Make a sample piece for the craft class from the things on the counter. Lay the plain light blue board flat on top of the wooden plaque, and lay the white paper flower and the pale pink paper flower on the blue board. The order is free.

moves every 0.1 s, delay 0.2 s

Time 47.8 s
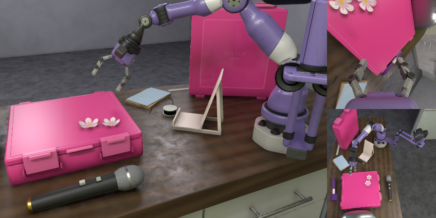C525 R457573456441580489420444519071

R498502455465531501500
R501503457465529500500
R502505461467525500500
R502504471474518499500
R502502482483512499500
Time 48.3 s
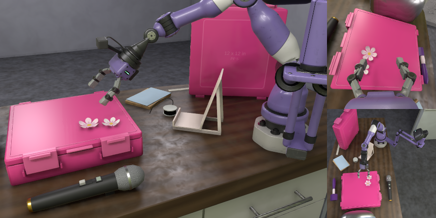C525 R456573431430568479454480586071

R502501491492506499500
hold
hold
hold
hold
R496508499
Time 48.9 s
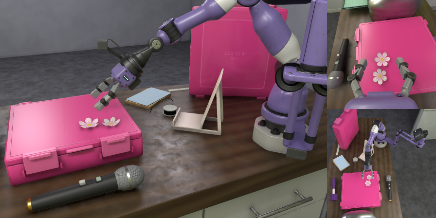C525 R457574424428564476468500595071

R491517498
R489521498
R491522498
R494517498
R497510499
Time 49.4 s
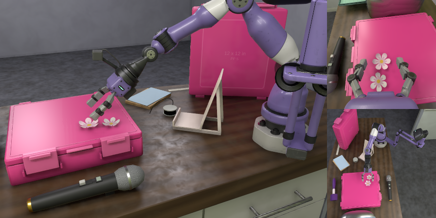C525 R453581423428565475468500595071

R499505500
hold
hold
hold
R500502500500500500480
R500503500
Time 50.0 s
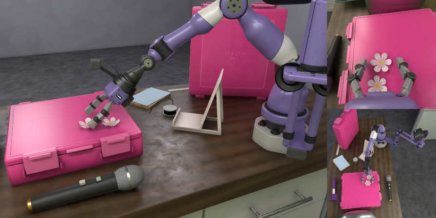C525 R452586423428565476468500595071

R500502500
hold
hold
hold
hold
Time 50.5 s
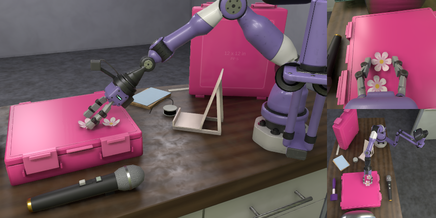C525 R452586423428564476468500595052

hold
R501491501
R502482503
R501478504
R501479504
R501487503
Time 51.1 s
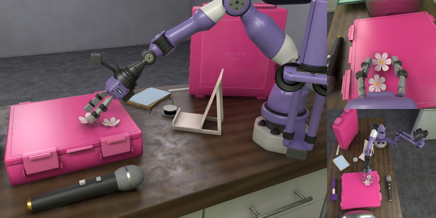C525 R452582424428564476468500595051

hold
hold
hold
R501499510500502500500
R502498523500503500500
R505497540500505500500
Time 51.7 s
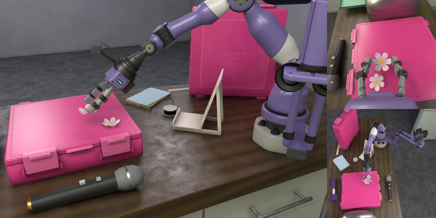C525 R453577425428565475468500595051

R509497553500507499500
R513499560501509499500
R516502562501509500500
R520505561500509500500
R523509559500510499500
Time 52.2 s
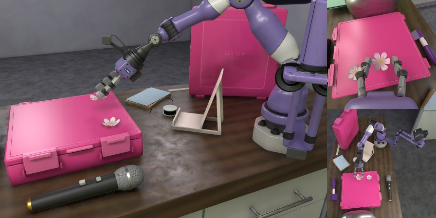C525 R456575449426565484479500598051

R526514556500510499500
R529518555500509500500
R531520552500509501500
R532523547500510500500
R527527537501508500500
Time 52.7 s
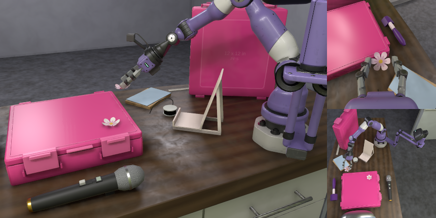C525 R470581481424565497496500600051

R520529525501505500500
R511526513500503500500
R503521504
R500514500
R500508499
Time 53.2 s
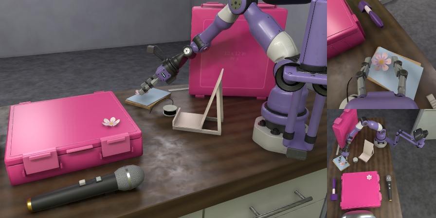C525 R482595499423564506508500600051

hold
hold
hold
R500500500500500500511
hold
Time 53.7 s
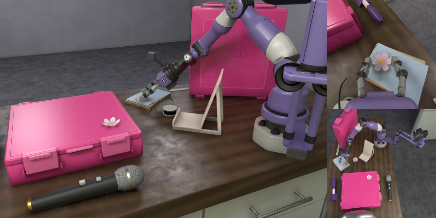C525 R482600499424564506508500600051

hold
hold
hold
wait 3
R500494500
R500488498
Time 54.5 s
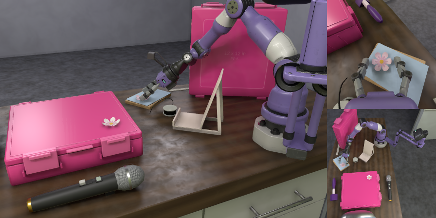C525 R482600499424564506508500600062

R497483490499496500500
R491478481499492500500
R483479469499487501500
R477483457498482501500
R476485450498479501500
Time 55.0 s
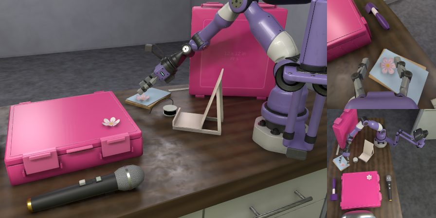C525 R479591493423564499500501600062

R479485447498477501500
R483485445499477501500
R487486444500476501500
R492486443500475501500
R496486443500475500500
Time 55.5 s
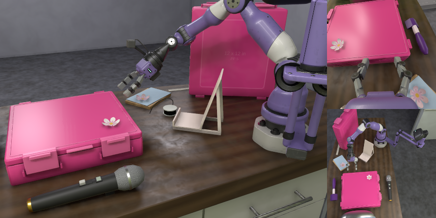C525 R468582464430563467459503591062

R500486445501476500500
R503488450502477501500
R504491462502482501500
R504495476501488500500
R502497489500494500500
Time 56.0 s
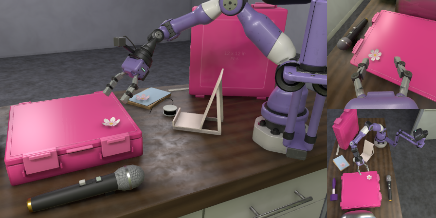C525 R468575436449564443426501567062

R501499497
hold
hold
R497508496
R495517492
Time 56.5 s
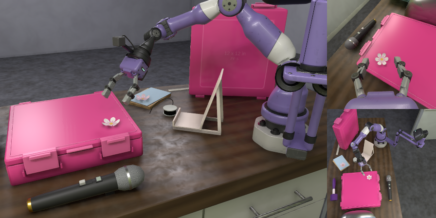C525 R469574430455564438419500559062

R494521491
R495522492
R497517494
R498511497
hold
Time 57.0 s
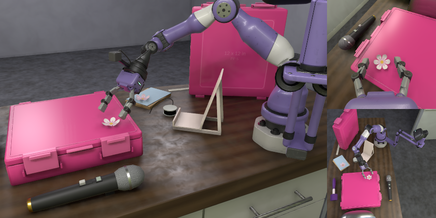C525 R466583426455564438419500558062

R500501500
hold
hold
R500502500500499500483
R500503500
R500502500
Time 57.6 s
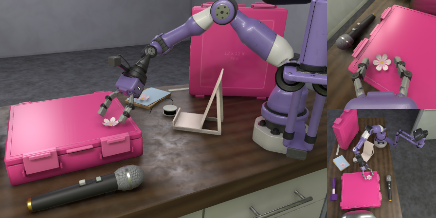C525 R466585425455564438419500559062

R500501500
hold
R500500500500500500497
hold
hold
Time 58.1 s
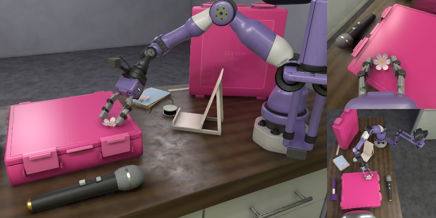C525 R466586425456564438418500558044

R501491502
R501481504
R501478505
R501480504
R500488502
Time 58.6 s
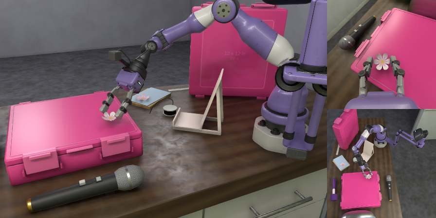C525 R466581426456564438418500558043

R500496500
hold
hold
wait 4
R498500510499506500500
R496500522498512499500
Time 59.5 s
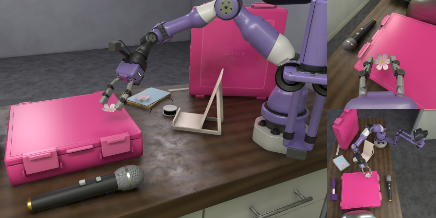C525 R467576427456564438418500558043

R496500538498519498500
R497501552498526499500
R500503560498529499500
R504504562498530499500
R510506562499529499500
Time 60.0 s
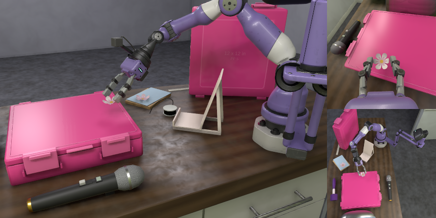C525 R465577443441563450438503578043

R515508561500528499500
R520510560500527499500
R525512558501526499500
R529513555502526499500
R533513552503525499500
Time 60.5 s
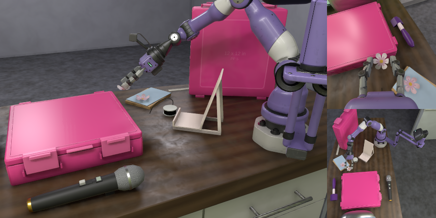C525 R471580477424563486487507599043

R536514549503524499500
R537516544503522498500
R531520533503517498500
R522523522502512499500
R511522511
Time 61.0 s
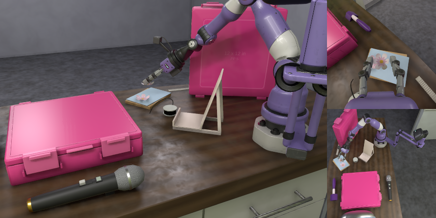C525 R489588506427564524533502594043

R503519503501502499500
R501514500
R500507500
R500503500
hold
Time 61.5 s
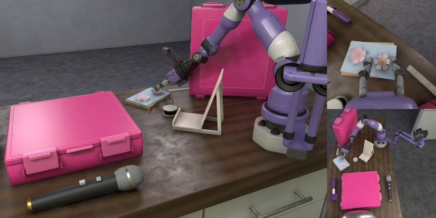C525 R495599512431564533543500590043

hold
hold
R500500500500500500513
hold
hold
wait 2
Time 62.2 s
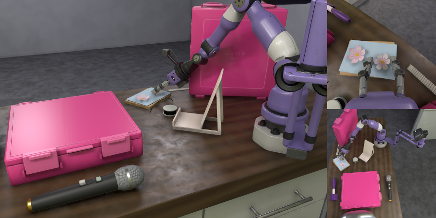C525 R495599512431564533543500590043

hold
hold
hold
R501493499500500500514
R503485498
R507473497
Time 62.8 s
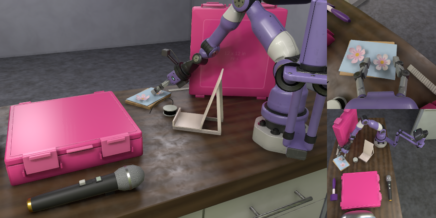C525 R495599512431564533543500590056

R510463495
R514457493
R516456492
R513466494
R508478496
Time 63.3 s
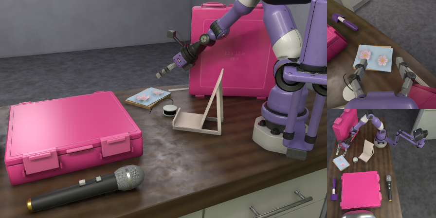C525 R501580509431564533543500590070

R504489498
hold
hold
hold
hold
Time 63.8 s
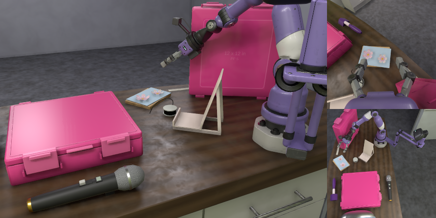C525 R504572507431564533543500590070

hold
hold
hold
hold
hold
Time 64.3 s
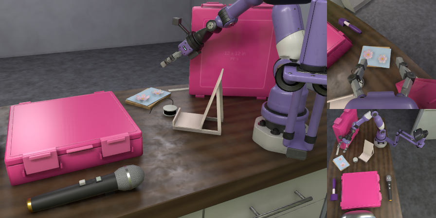C525 R504572507431564533543500590070

hold
hold
hold
hold
hold
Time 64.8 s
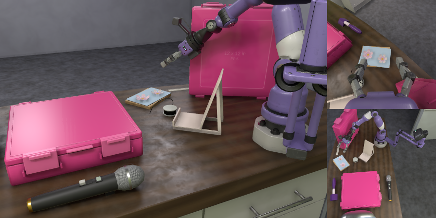C525 R504572507431564533543500590070

done
